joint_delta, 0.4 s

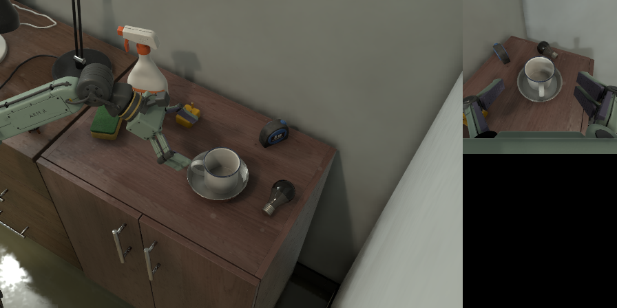R joints -101 88 67 108 -110 -62 -163, 701 272 151, 73 -33 -60, -41 -91 0, 120. Torso joints 542. Camera 543 -423 1055, 21 57 -80, 96 -28 5

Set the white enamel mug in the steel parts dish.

R497503493498493492502500
